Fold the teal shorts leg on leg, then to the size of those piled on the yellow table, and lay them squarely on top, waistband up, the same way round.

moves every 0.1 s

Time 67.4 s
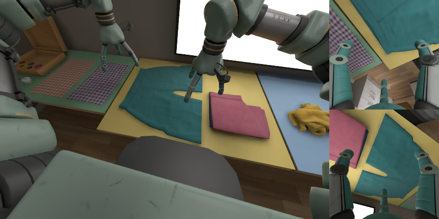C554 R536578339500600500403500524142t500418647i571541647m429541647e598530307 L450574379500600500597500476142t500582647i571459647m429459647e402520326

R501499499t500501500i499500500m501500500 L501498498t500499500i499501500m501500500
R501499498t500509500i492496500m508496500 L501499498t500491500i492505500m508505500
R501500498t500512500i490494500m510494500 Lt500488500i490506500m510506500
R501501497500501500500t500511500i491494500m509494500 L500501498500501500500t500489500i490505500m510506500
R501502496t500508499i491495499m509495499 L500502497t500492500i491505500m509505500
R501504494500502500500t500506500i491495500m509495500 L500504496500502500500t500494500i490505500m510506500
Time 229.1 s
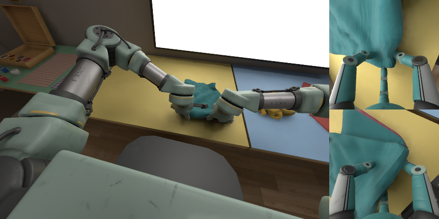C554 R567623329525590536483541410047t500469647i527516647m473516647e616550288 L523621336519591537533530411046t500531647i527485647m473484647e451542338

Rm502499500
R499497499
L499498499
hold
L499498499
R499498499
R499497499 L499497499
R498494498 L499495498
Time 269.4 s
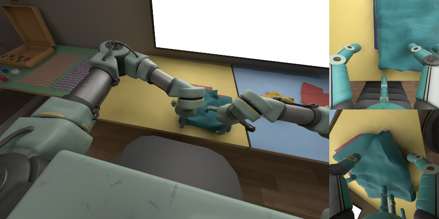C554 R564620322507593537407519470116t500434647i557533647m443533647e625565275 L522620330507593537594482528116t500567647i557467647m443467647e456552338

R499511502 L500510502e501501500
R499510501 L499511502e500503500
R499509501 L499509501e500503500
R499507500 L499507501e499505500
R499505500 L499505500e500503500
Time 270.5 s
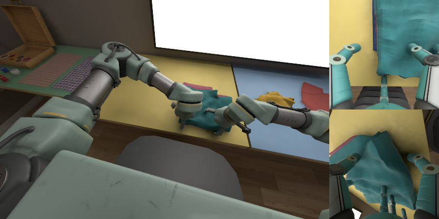C554 R564625323507593537406519471117t500434647i557533647m442533647e625568275 L522625331507593537594482529117t500567647i558467647m443467647e457553338

R505499504 L505499504
R508499505 L508499504
R511499504 L511499504
R513499502 L513499502
R514499500 L514499500
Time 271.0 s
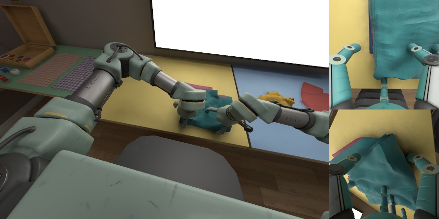C554 R567625324507593537406518471117t500434647i557533647m442533647e626568272 L526625333507593537594482529117t500567647i558467647m443467647e459553338

R515499499 L514499499
R515499499 L515499499
R516499499i501500499 L515499499
R516499499 L516499499
R515499500 L515499500t500500499
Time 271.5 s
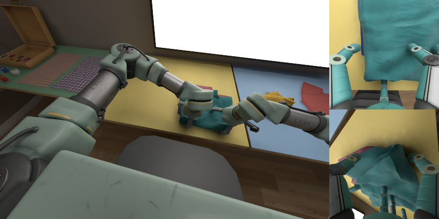C554 R573625324507593537406518471117t500434647i557533646m442533647e630568267 L532625333507593537594482529117t500567647i558467647m442467647e465553337

R511499501 L511499501
R505498503 L505499503
R497498505 L497499504
R490498507i500500501 L490499507
R486499508e491499516 L486499508
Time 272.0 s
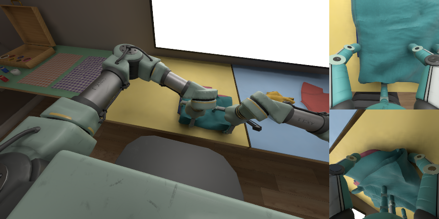C554 R575625326507593537406518471118t500434647i558533646m442533647e630567266 L534625334507593537594482529117t500567646i558467647m442467647e466554337

R485499508 L485499508m500499500
R485499508 L485499508t500500501
R486499507 L486499507
R488499506i499501500 L488499506
R491499505 L491499505500499500500
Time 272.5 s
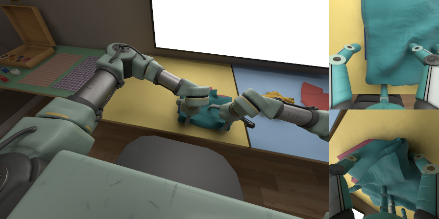C554 R570625329507593536406518471117t500434647i558533647m442533647e627567272 L529625337507593537594481529118t500567647i558467647m442467647e460553338

L494499503
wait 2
Rm500501500
Lm501499500
Lt500499500
hold
Lm501500500
hold
Lt500499500i499500500m502501500
R499499499i498501500 L500499500m501501500
R499499498t500499500i499502500m498501500 L501499500t500498500i499501500m502501500
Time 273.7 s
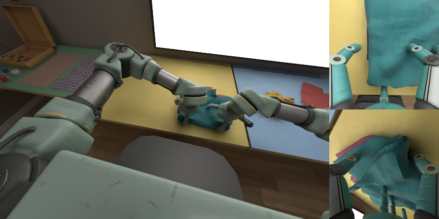C554 R569625330507593536406518471117t500434647i558533647m443533647e626567273 L527625338507593537594481530116t500566647i557467647m443467646e459553338

R499498496 L503499501t500495501i493504501m507504501
R498498494t500498500i501502500m497502500 L504499502t500487501i483510501m517510501
R498497492i502502499 L505499502t500476499i470517498m530518498
R498497491t500498500i502501500 L504499503t500470496i464521492m537521492
R498496490t500498500i502500500 L501499503t500474495i472516491m530517491
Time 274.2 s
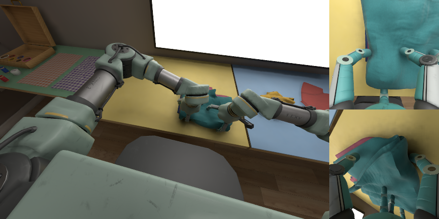C554 R569625328507593537406518471122t500431647i559536646m440535647e626567273 L529625339507593537594482530060t500543646i530483645m468482646e460553338

R497496490 L498499503i486508494m515509494
R496496491t500498500i503500500m498501500 L496499503t500497499i498500500m503502499
R494496492i502500500m499500500 Lt500501501i504496503m497498502
R493496493t500497500i503501500m497501500 L497498501t500512503i516489505m485491504
R491496493t500499500i501501500m499500500 L498497499t500512503i515490504m487492504
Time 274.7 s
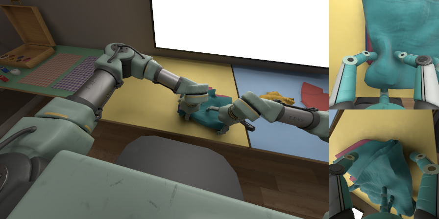C554 R568624324507593537406519471127t500428647i562536647m438536647e627567272 L529625340507593537594481530048t500535645i526486644m472484645e460553338

R490496494t500497500i503502500m497502500 L498495498t500513502i515490502m486491502
R490496495t500499500i501501500m499501500 L498494496t500505501i504497501m494496501
R491497496t500498500i502501500m498501500 L498493495t500507500i505497500m493495500
R493497498m499501500 L498493493t500500499i500501500m499499500
R495498498t500499500 L498493493t500496499i496503499m505503499
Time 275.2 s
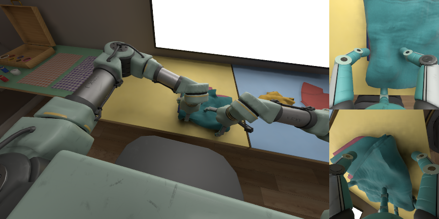C554 R565623323507593537406519471133t500426647i565537646m435537647e625567274 L528624339507593537594481530078t500548647i539477647m458476647e460552338

L498493492t500488498i487508497m515509497
L497494493t500480496i476514493m526515493
L497494493t500500501i500500501m500500501
L498496493t500502502i506496503m497498502
L498497494t500503502i509494504m494496503
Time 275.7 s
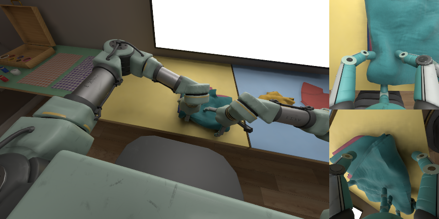C554 R564623323507593537406519471135t500425647i565538646m435538647e625567275 L528622337507593537594481530056t500538646i529484646m468482646e460551338

L498498494i502498501
L498498494t500499500i498501500
L498498494
L498498494t500492498i489507496m512507496
L498498495t500496501i495503500m505503500
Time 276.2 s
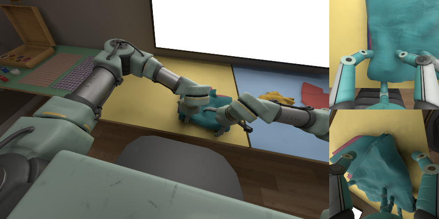C554 R564623323507593537406519471135t500425647i565538646m435538647e625567275 L528622335507593537594481530053t500535646i528483646m469482647e460550338

L498499495t500496500i496502500m504503500
L498499495t500497501i498501501m502501501
L498499495t500495500i496502500m504502500
L498499494m505502500
L498498494t500495500i496502500m505503500
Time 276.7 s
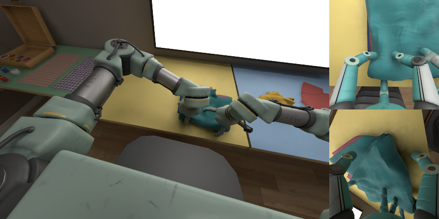C554 R564623323507593537406519471135t500425647i565538646m435538647e625567275 L527622333507593537594481530039t500528647i523487646m475485647e461550338

L498498494t500495500i496502500m505503500
L498498495t500495500i496502500m505503499
L498499495t500495500i496502500m506503499
L498499495t500495500i496502500
Lm505503500
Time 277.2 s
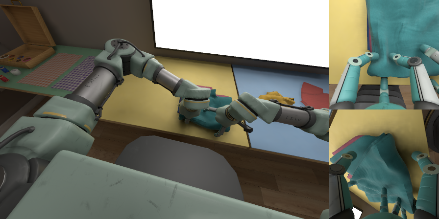C554 R564623323507593537406519471135t500425647i565538646m435538647e625567275 L527622331507593537594481530027t500521647i519489647m480489647e461550338

Lt500493497i490505496m510505496
Lt500484492i479512488m521512488
Lt500481490i476514484m524514484
Lt500486493i483510489m518510489
L498499498
Lt500480488i476514481m526513481
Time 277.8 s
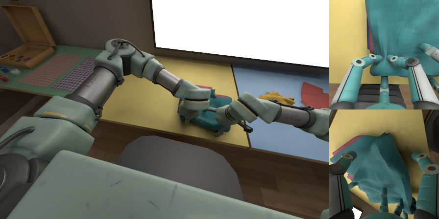C554 R564623323507593537406519471135t500425647i565538646m435538647e625567275 L527622331507593537594481530010t500514644i510494644m487494644e461550338

Lt500479487i474515480m527514480
Lt500479487
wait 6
L499497499
R498499500 L499496500
R497499501 L499493500
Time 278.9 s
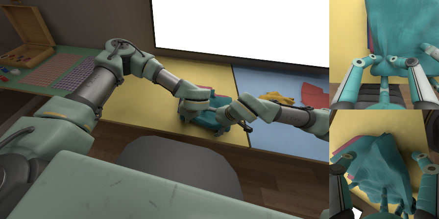C554 R564623323507593537406519471135t500425647i565538646m435538647e625567275 L527621331507593537594482530009t500512643i509493643m488494643e461550338

R496499502t500499500 L500490500
R496500502 L500488501
R496500502 L500486501
R496500502 L501486501
R495500502i501500500m499500500 L501485500
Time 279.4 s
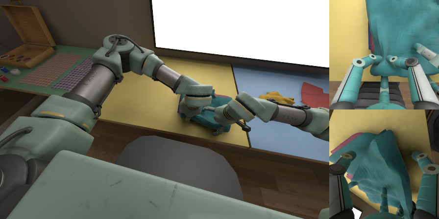C554 R563623324507593537406519471136t500424647i565538646m435538647e624567276 L527617331507593537594481530009t500512643i509494643m488494643e461547338

R495500502 L501486500
R495500502 L501485500
R495500502 L500486501
R495500502 L500487501
R496500502 L499489500
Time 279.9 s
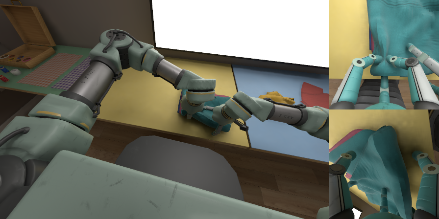C554 R562624325507593537406519471137t500424647i566538646m434538647e623568277 L528613332507593537594482530009t500512643i509494643m488494643e461544337

L499492500
L499494500
hold
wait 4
R499498500
R499499502t500501500i498499500m501500500
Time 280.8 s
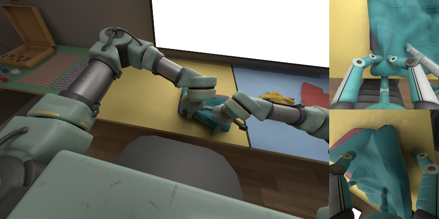C554 R561624325507593537406518471137t500424647i566538646m434538647e622568278 L528611332507593537594482530009t500512643i509494643m488495643e461543337

R500499504i499500500
R500500507t500503500i498499500m503499500
R501500509t500505501i494497502m506497502
R502500511t500502500i497499500m502498500
R502499511t500504501i493496502m506496502
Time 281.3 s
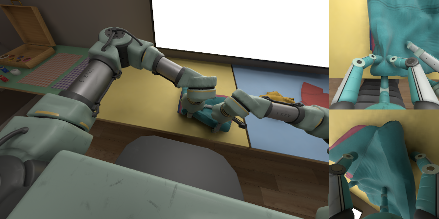C554 R562625328507593537406518471128t500428647i562536647m438536647e622568278 L528611332507593537594482530009t500512643i509494643m488495643e461543337

R503499512t500511502i485491502m515491502
R503499512t500502499i499499499m502499499
R505498513t500501500i497498500m503498500
R506498511t500511500i486492500m514492500
R507498508t500502499i500500499m501499499
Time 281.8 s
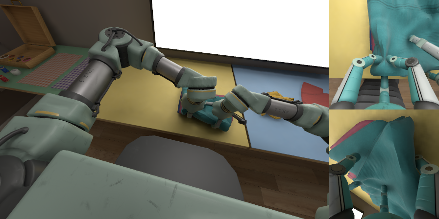C554 R564625333507593537406518471109t500435648i553531648m447531648e622568279 L528611332507593537594482530009t500512643i509494643m488495643e461543337

R508497504t500500499i502501499
R508495500t500504499i497498499m503498499
R509493498t500502499i501500499m499500499
R509491496t500506500i493496500m507496500
R510490495t500501500i501500500m500500499
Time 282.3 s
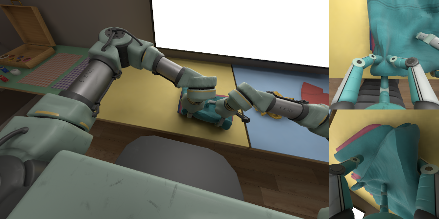C554 R567623334507593537406518471101t500441647i551530647m450529647e624567276 L528611332507593537594482530009t500512643i509494643m488495643e461543337

R509489495t500503500i498498500m502499500
R509489495t500502500i497497500m503498500
R508489495t500510500i487492499m513492499
R508489495t500504500i497498500m502498500
R507489495t500502500i497498500m501499500
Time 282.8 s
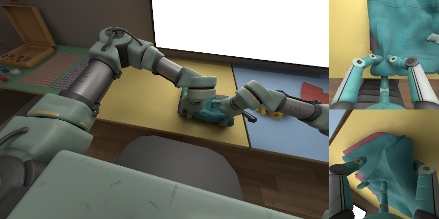C554 R571620332507593537406519471082t500449647i542525647m459523646e626565273 L528611332507593537594482530009t500512643i509494643m488495643e461543337

R507489496t500500499i501500500
R505490496t500502500i493496499m508496499
R504491497t500509499i485491497m516491497
Rt500503500i497498500m503499500
R501495498t500500501i505503501m494504501
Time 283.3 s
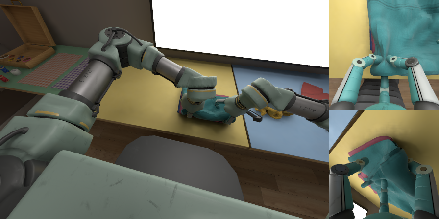C554 R573617331507593537406519471067t500454646i534520645m467519645e628563271 L528611332507593537594482530008t500512643i509494643m488495643e461543337

Rt500497500i510505501
Rt500498500i508504500
Ri505502500
hold
hold
Ri500499500
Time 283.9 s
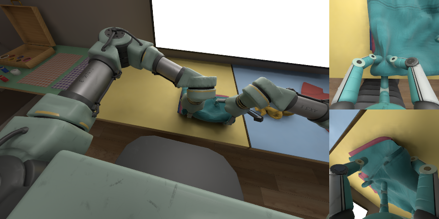C554 R574616331507593537406519471084t500451646i545526647m458525647e628562271 L528611332507593537594482530008t500512643i509494643m488495643e461543337

hold
Ri499499500
Ri498498500
Ri497498500
hold
Ri498499500
Ri498499499
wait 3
R498498500500499500500t500501500i499499500
R498497500500498500500m500499500
R498495500500495500500t500505500i494497500m506496499
R499492499500493500500t500503500i497498501m503498500
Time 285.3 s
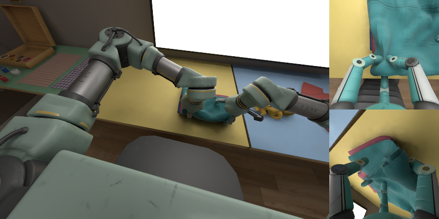C554 R573616331506593537407518468077t500453646i540523646m460523646e628562271 L528611332507593537594482530008t500512643i509494643m488495643e461543337

R499490498500491500500t500506499i492496499m507496499
R498489498500489500500t500513498i484491497m515491497
R498489498500488500500t500502500i497498500m503499500
R498490498500488500500t500508500i491494499m510495499e504491495
R499490498500489500500t500498502i505502502m496503502e504491495
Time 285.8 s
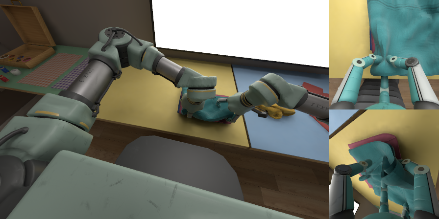C554 R573612331500593537412518455055t500463646i530517646m471517646e630560269 L528611332507593537594482530008t500512643i509494643m488495643e461543337

R498490497500489500500t500502501i501500501m499500501e504491495
R498490497500490500500e503496495
R498491496500491500500i499500500m501499500e503498495
R498492497501493500500t500505499i494497499m506497499e502499496
R498495497500494500500t500501500i499499500m501500500
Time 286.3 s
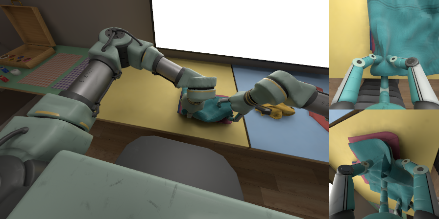C554 R573610330496593537418518445053t500465646i530518646m471517646e632558267 L528611332507593537594482530008t500512643i509494643m488495643e461543337

R499496498
R499497499
Rm498501500
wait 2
R498499499t500499500i501501500
R497499498t500497500i503502500m497501500
R495500497
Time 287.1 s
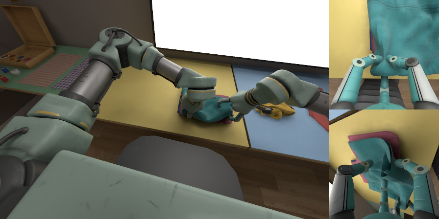C554 R573609330495593537420518443058t500463647i532519647m468518646e632558266 L528611332507593537594482530008t500512643i509494643m488495643e461543337

R492501497t500497500i503502500m497502500
R491502497t500496500i503502500m497502500
R489502497t500496500i503502500m497502500
R489502497500501499500t500496500i503502500m497502500
R489502497500502499500t500497500i503502500m496502500
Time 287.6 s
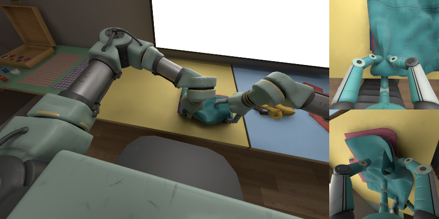C554 R570610329495593537420518443069t500457647i537521647m464521646e631558268 L528611332507593537594482530008t500512643i509494643m488495643e461543337

R489502498500503500500
R489502498501503500500t500497500i502501500m497502500
R489502499500503500500
R489502499500503500500i501501500
R491501500
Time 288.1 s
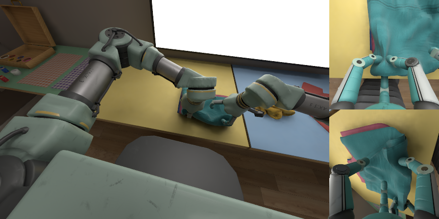C554 R566612328497593537418519446076t500454647i540523647m460523646e629559271 L528611332507593537594482530008t500512643i509494643m488495643e461543337

R493501500
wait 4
R498498499
hold
hold
hold
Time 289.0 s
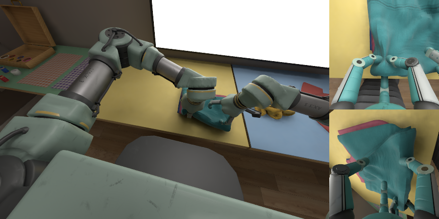C554 R565612328497593537417518447076t500454647i540523647m460523646e628560273 L528611332507593537594482530008t500512643i509494643m488495643e461543337

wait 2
R500498498500499499500t500499500i501500500m499500500
R500497497500498498500t500498500i502501500m498501500
R501495495500495496500
R502493493500492494500t500497500i503502500m497502500
R503492491500488492500
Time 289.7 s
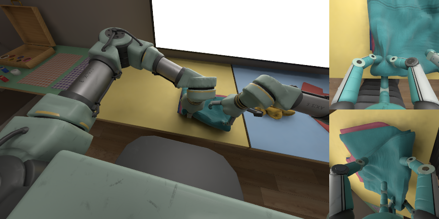C554 R565611327499593537421522443082t500451647i542524647m458524646e628559273 L528611332507593537594482530008t500512643i509494643m488495643e461543337

R503492489499485490500t500496500i503502500m497502500
R503492487499483489500
R502494486499482489500t500497500i503502500m497502500
R501495486499482488500t500498500
R500497486499482488500t500496500i504502500m496502500
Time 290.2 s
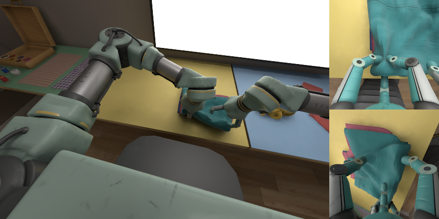C554 R567609322504593537439531427090t500447647i546527647m454526646e628554272 L528611332507593537594482530008t500512643i509494643m488495643e461543337

R498498486500482489500t500497500
R497499486500482489500t500496500i503502500m496502500
R495502485500482490500t500497500i503502500
R494505484500482491500t500496500i503502500m497502500
R494509484500482492500t500496500i504502500m497502500
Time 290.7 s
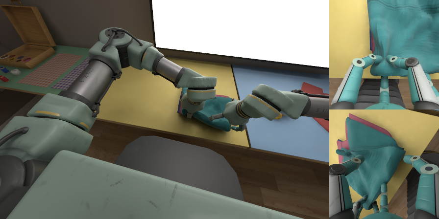C554 R566610317507592538463538415100t500441647i550529647m450529646e628550273 L528611332507593537594482530008t500512643i509494643m488495643e461543337

R494512484500483492500m497502500
R495514488501485493500t500497500i503502500m497502500
R495515491501487494500m497502500e498505503
R496516495t500497500i502501500e499507502
R497518498500495498500t500497500i503501500m497501500e499508502
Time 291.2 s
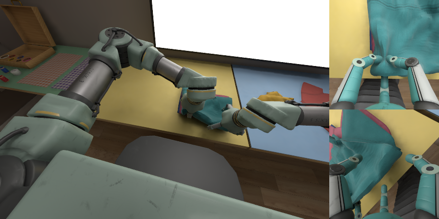C554 R565616314508591540482541411109t500437647i554531647m446531647e627551274 L528611332507593537594482530008t500512643i509494643m488495643e461543337

R498519499m498501500
R498520500t500498500i503501500m498501500
R498520500
R498519500t500498500i502501500m498501500
R498517501
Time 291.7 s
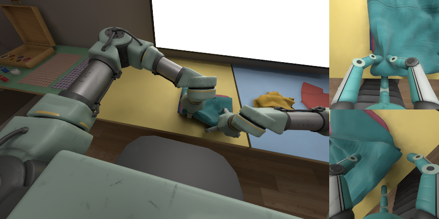C554 R564624314508591540483541410115t500434647i557532647m443533647e626556275 L528611332507593537594482530008t500512643i509494643m488495643e461543337

R499514502i500501500
R499510503
R499507503t500501500m501500500
R499504505
R500502507t500503500i498499500m502499500
